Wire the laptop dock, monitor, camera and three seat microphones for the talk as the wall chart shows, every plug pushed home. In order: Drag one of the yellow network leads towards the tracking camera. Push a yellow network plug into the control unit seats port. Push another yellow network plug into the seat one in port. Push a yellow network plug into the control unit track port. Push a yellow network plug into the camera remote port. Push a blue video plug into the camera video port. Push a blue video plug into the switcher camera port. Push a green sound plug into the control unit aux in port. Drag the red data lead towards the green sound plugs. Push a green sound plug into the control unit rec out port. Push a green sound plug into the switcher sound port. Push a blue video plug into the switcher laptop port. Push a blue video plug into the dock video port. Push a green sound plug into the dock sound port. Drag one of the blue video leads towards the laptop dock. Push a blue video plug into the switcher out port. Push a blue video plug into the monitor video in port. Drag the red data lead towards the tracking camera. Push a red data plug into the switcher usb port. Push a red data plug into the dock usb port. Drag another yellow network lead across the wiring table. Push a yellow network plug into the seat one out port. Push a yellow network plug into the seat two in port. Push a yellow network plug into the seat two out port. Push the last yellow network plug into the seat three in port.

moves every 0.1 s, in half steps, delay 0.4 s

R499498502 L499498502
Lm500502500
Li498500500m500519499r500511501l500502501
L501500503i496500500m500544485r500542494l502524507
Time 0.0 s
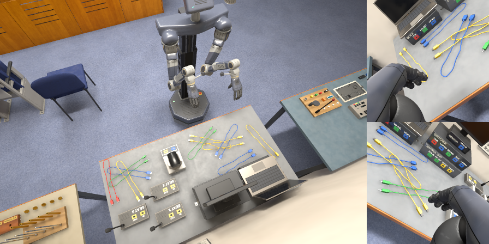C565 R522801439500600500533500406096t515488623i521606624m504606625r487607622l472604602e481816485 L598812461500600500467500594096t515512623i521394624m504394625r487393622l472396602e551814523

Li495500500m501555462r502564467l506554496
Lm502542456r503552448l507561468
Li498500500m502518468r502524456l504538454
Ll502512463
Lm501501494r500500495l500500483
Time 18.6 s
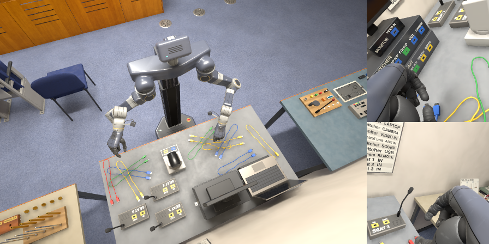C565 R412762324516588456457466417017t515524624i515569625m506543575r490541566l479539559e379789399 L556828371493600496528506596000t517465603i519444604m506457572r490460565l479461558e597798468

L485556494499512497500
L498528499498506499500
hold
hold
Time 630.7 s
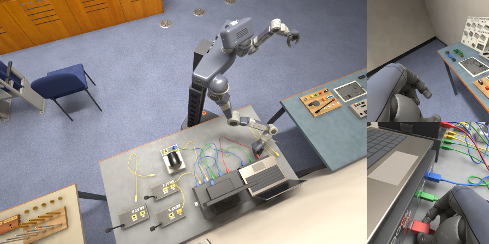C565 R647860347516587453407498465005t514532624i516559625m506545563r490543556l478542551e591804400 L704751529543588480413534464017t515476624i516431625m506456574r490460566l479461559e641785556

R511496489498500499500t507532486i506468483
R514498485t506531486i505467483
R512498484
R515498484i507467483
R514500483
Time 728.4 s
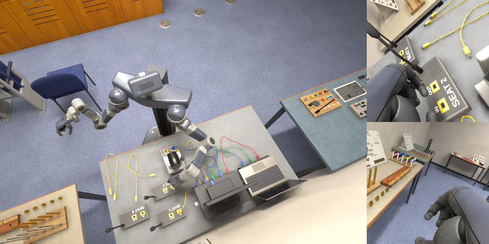C565 R302791365484588456413466464018t515524624i515570626m506544574r490540566l479539559e336831405 L487834296501600500593499537018t518475612i516429616m507456574r490460566l478461559e545822359

hold
hold
L499480502t500498501i500502501
L499456502t500489502i500511501
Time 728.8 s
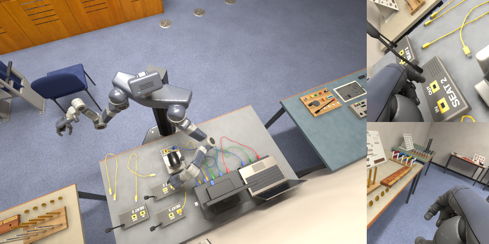C565 R302791365484588456413466464018t515524624i515570626m506544574r490540566l479539559e336831405 L487834296501600500593499537070t516511623i515395624m507456574r490460566l478461559e545822359

L501434503t500488502i500512501e512456475
L501420503t500487501i500512500e514446471
L499416502i500510500e508446468
L499420502i500511500e505448469
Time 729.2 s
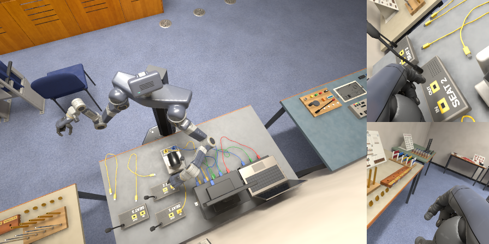C565 R302791365484588456413466464018t515524624i515570626m506544574r490540566l479539559e336831405 L487833296501600500593499537070t515512623i515397625m507456574r490460566l478461559e545821358

L501438503t500497498i500511500
L501458503t500492499i500511500
L502478501t500490500i500512500
L502492501t500489500i500506500
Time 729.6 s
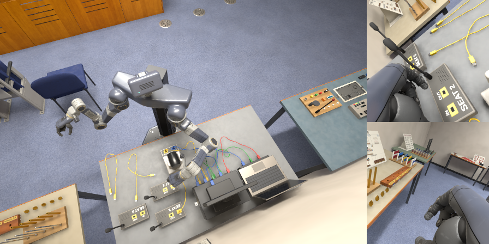C565 R302791365484588456413466464018t515524624i515570626m506544574r490540566l479539559e336831405 L486814296501600500593499537046t515496626i515414626m507456574r490460566l478461559e547808351

Lt500489500i500505500
Lt500490500
Lt500498500
Lt500497499i500507498r500500499 B500497502
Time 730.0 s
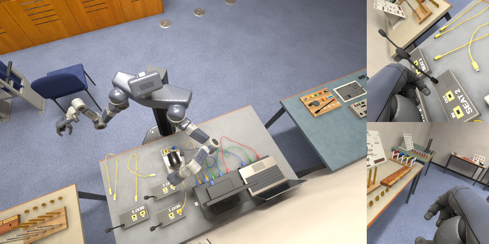C565 R302791365484588456413466464018t515524624i515570626m506544574r490540566l479539559e336831405 L487807296501600500593499537033t515490624i515426626m507456574r490460566l478461559e548804349

Lt500497500i500501500r500499500 B499489506
Lt500496499i500504499 B498478513
L493496506t501491499i501507499m500500498r500500498l501499499 B497468519
Lt500498500i500498500m500500501r500501500l500500501 B496458524
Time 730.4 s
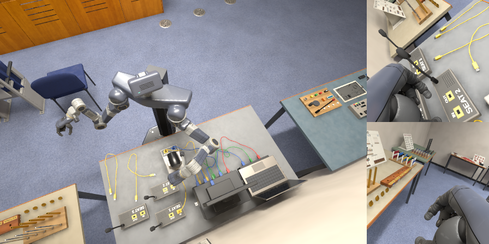C565 R302791365484588456413466464018t515524624i515570626m506544574r490540566l479539559e336831405 L487807296501600500593499537020t515479625i515431626m507456574r490460566l478461559e548804349

Lt500497500i500501500m499500500l501500500 B495449528
Lt499502501i499494501m499500501r500500501l500500501 B495443533
B496439536
B496435537
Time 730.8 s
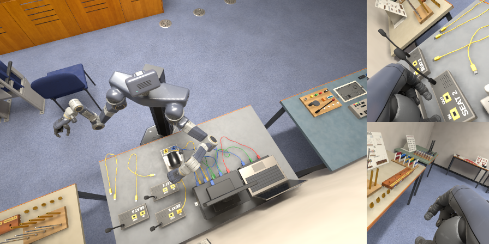C565 R297791363485588456414466461018t515524624i515570626m506544574r490540566l479539559e329831405 L484807300500600501592499540013t515475624i515436625m507456573r490459565l479461559e542804356

B495433538
B495434538
B495437537
B496441535
